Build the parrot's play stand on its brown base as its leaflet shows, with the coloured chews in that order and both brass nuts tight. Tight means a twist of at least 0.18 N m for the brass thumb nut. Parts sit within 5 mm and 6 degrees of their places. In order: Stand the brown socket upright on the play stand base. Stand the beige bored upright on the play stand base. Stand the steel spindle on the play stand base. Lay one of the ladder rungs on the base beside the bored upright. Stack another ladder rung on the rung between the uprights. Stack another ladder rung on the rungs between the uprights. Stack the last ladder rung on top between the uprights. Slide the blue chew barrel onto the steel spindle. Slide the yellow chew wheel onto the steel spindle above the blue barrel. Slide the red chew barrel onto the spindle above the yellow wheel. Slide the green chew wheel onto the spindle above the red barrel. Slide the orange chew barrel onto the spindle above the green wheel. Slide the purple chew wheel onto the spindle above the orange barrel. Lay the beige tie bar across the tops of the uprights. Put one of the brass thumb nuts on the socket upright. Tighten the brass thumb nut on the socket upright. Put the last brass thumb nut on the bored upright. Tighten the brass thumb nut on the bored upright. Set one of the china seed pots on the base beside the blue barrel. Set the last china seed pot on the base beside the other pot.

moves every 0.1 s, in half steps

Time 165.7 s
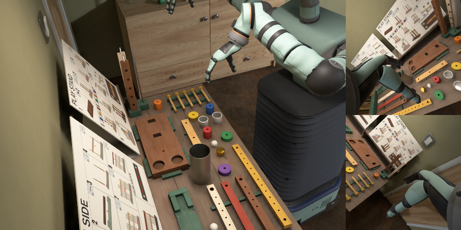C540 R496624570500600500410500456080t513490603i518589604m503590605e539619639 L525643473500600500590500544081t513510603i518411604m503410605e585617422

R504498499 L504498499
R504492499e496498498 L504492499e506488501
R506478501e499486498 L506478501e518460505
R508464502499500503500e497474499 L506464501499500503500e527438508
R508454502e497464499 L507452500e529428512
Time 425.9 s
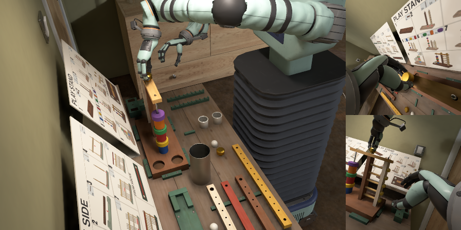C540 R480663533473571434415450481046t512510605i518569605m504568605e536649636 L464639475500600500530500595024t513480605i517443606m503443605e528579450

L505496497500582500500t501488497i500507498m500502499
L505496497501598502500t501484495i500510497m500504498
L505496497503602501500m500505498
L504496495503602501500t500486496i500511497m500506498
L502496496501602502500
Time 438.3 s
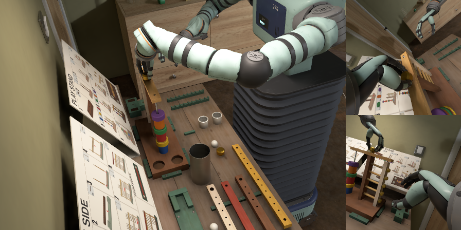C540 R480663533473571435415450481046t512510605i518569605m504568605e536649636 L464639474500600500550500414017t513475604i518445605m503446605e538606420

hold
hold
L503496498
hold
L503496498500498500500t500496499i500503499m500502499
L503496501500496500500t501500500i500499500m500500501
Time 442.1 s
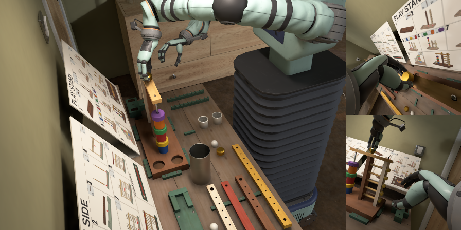C540 R480663533473571435415450481046t512510605i518569605m504568605e536649636 L464639475500600501529499596024t513479605i518442606m503443605e528577452

L503498498500546500500t500493498i500506498m500502499
L503496498500582500500t501487497i500509498m500503499
L505496497501598502500t501484495i499511497m500505498
L504496495503602501500t501485496
L504494495503602501500t500486496m501505498
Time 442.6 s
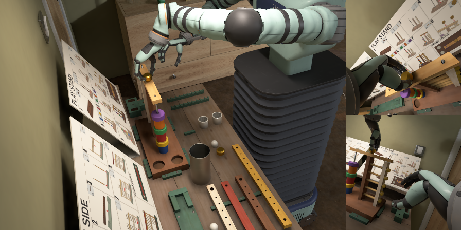C540 R480663533473571434415450481046t512510605i518569605m504568605e536649636 L464639475501600500589499546019t514475604i517444605m503443604e534583432

L503494498501602502500i500510497
L502496499501602502500t500487496
L502496496501602502500
L502496496503602501500
L501496497502602499500
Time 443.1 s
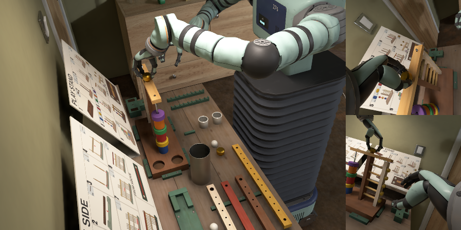C540 R480663533473571434415450481046t512510605i518569605m504568605e536649636 L465639474501600499593499462018t514475604i518445605m504444604e541597417

L501496497503602501500
L502494499503596501500
L501494502503560501500
L502496503503522501500
hold
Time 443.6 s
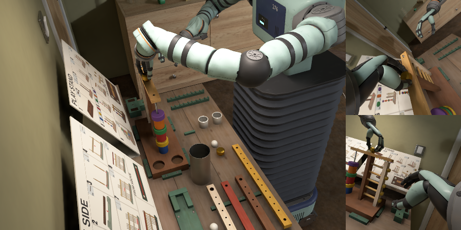C540 R480663533473571435415450481046t512510605i518569605m504568605e536649636 L464639474500600500550500414017t514474604i518445605m504444604e538605420

hold
hold
hold
L503494501t499488497m500505499
hold
L503494501
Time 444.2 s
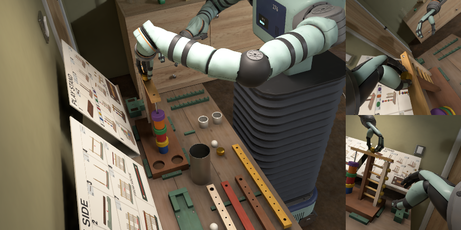C540 R480663533473571435415450481046t512510605i518569605m504568605e536649636 L464639474501600500551500414017t513474604i518445605m504444604e538605420

hold
hold
L503494501500498500500t500490497i499508498
L503494501500490500500t500496499i500503499m500502499
L503496498498454501500t500501500i500499500m500499500
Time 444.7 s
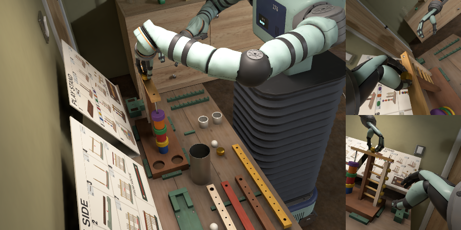C540 R480663533473571435415450481046t512510605i518569605m504568605e536649636 L464639474501600500554500416017t513475604i518445605m503444605e538605420

L504496499498418501500t500501500
L506496501500402500500t501501500i500498500m500498500
L506496501502398499500t501502500i500497500m500498500
L503496501501398502500t500504500i500495500m500496500
L501496502501396502500i500497500
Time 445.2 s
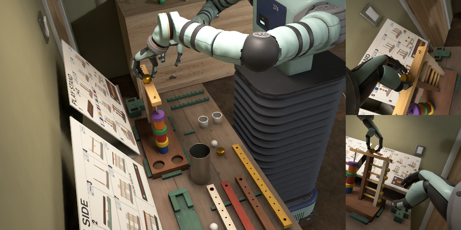C540 R480663533473571435415450481046t512510605i518569605m504568605e536649636 L465639474501600500599499487025t513478604i518441605m503440605e540592419

L501496502500396500500t500502500i500499500m500498499
L501496502499396498500m500500499
L503496501497398499500t500501500m500501500
L503496501497398499500
L503496501497396499500
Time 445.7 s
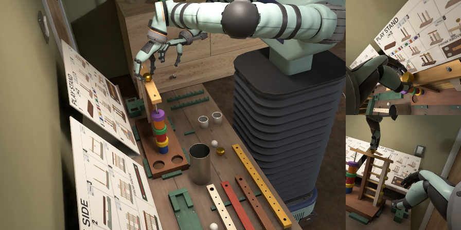C540 R480663533473571435415450481046t512510605i518569605m504568605e536649636 L464639475500600501566499575029t512481604i518440605m503439605e532579439

L503496501497404499500
L503496501500440500500
hold
L506496498t500501500i500499500
Lm500499500
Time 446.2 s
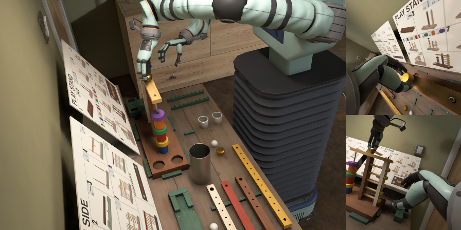C540 R480663533473571435415450481046t512510605i518569605m504568605e536649636 L464638475499600501526499597029t512481604i518440605m503439605e528577453

hold
Lt500501500
Li500499500
hold
L503498498
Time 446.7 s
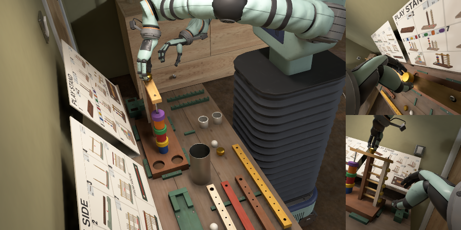C540 R480663533473571434415450481046t512510605i518569605m504568605e536649636 L464638475500600501526499597031t512482604i518439605m503438605e528577453

hold
L505498497
L505500497
hold
hold
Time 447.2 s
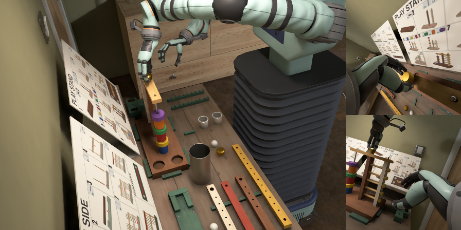C540 R480663533473571434415450481046t512510605i518569605m504568605e536649636 L464639475500600501526499597031t512482604i518439605m503438605e528577452

hold
L502498499497500499500t500496500i500504500m500504500
L502498499497502499500
L503496498500504500500t500496500m500504500
L503496498500512500500t500499500i500504500m500504500
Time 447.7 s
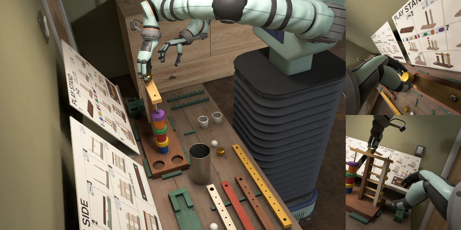C540 R480663533473571434415450481046t512510605i518569605m504568605e536649636 L464639475500600500528500596025t512479604i518441605m503442605e528577453

L503498498500544500500i500501500m500499500
L503498498500580500500t501492498i499504499m500501499
L505496497502596499500t501486496i499506498m500503498
L505496497503600501500t501485496i499508498m500505499
L503496498501600502500i500509498m500505499
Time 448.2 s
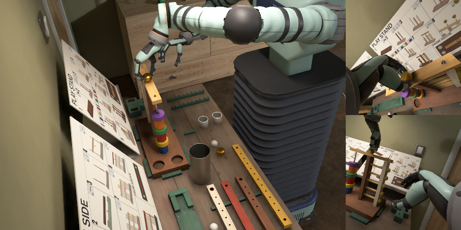C540 R480663533473571434415450481046t512510605i518569605m504568605e536649636 L464639475501600500588500548019t514475603i517444605m503443605e534582433

L503496498501600502500i500509498m501506499
L503494498503600501500t499490497i500508498m501507498
L502494496503600501500
L502496496501600502500
L502496496501600502500t499490497m500507498
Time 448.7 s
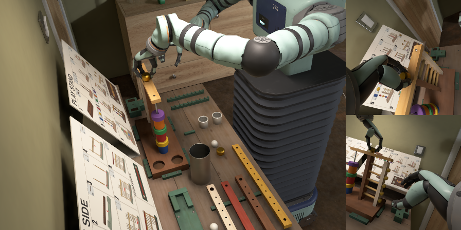C540 R480663533473571435415450481046t512510605i518569605m504568605e536649636 L465639474500600498590499457012t514472603i518449604m504445605e541595417

L501494497502600499500
L500494500502592499500
L501496502503558501500
L503496501503522501500
Lt498492498i500503499
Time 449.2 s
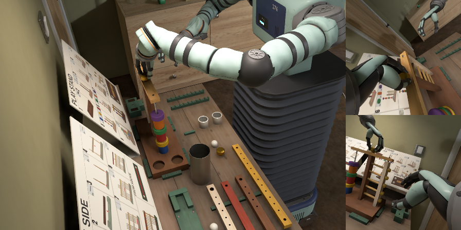C540 R480663533473571435415450481046t512510605i518569605m504568605e536649636 L464639474499600500555500416011t514471603i518449604m503445605e539604419

L504494499t497495499i500501500
hold
hold
L503494501t498495499i500501500m501505498
L501492502t498497499
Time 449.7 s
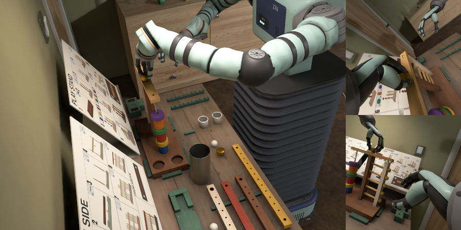C540 R480663533473571435415450481046t512510605i518569605m504568605e536649636 L464639474500600500555500416013t513473604i518449604m504445605e539604419

Lt498498499i500499500m500504498
Lt498498499m500503498
Li500499500m500504498
L504494499t498496499i500501500m500505498
L504494499500498500500t499498500i500501500m500503499
L504494499500496500500t500499500m500501500
L503494501500478500500t500501500i500499500m500499500
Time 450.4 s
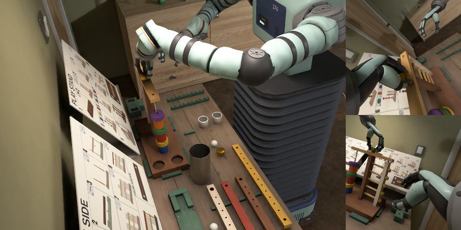C540 R480663533473571435415450481046t512510605i518569605m504568605e536649636 L464639474500600500556500417015t512474604i518448605m503444605e539604419

L503496501500440500500t500502500i500498500m500498500
L504496499500412500500t500503500i500497500m500498500
L506494501500402500500t500503500i500497500m500498500
L504494502501400502500t500506500i500495500m500496499
L503496501501400502500t501506500i500495501m501496499
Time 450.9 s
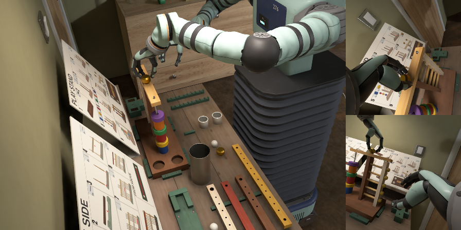C540 R480663533473571435415450481046t512510605i518569605m504568605e536649636 L464639475501600500596499471023t512478604i518444605m503440606e541592418

L503498501500398500500i500496501
L500496500497398499500i500497500
L500496500497400499500m500501500
L503496501498400501500
L504496502498398501500
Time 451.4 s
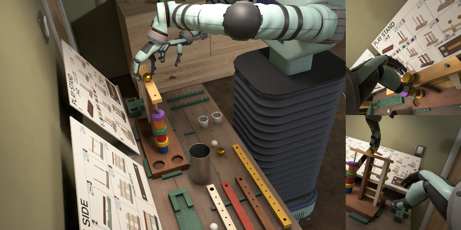C540 R480663533473571435415450481046t512510605i518569605m504568605e536649636 L464639475500600500580500560032t513483604i518439605m504437605e532579437

L504496502499398498500
L503496501499420498500
L503496501499460498500
L504496499500488500500
L506498498500498500500
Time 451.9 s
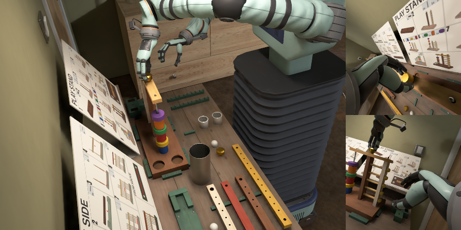C540 R480663533473571434415450481046t512510605i518569605m504568605e536649636 L464638475500600500525500597032t513483604i518439605m504438605e528576454

hold
hold
hold
hold
L503498498
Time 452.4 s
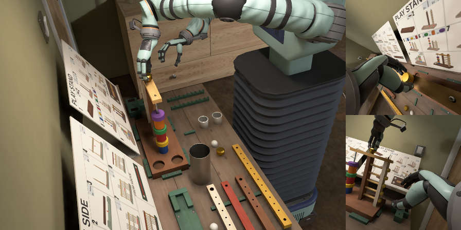C540 R480663533473571434415450481046t512510605i518569605m504568605e536649636 L464639475500600500525500597032t513483604i518439605m504438605e528576454

L505500497
L505500497
hold
hold
L503496498500502500500t500499500i500501500m500502500
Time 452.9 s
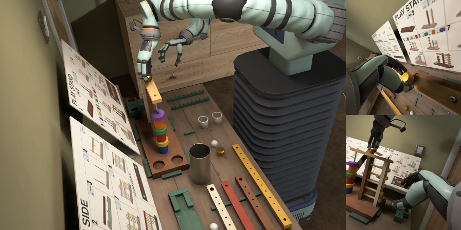C540 R480663533473571434415450481046t512510605i518569605m504568605e536649636 L464639475500600500526500597032t513483604i518439605m504438605e528576454

L503496498500504500500t500496500i500504500m500505500
L505498497500506500500
L503498498500512500500t500496500i500504500m500505500
L503498498502542499500t500502500i500504500m500504500
L503498498502576499500t500498500i500501500m500501500
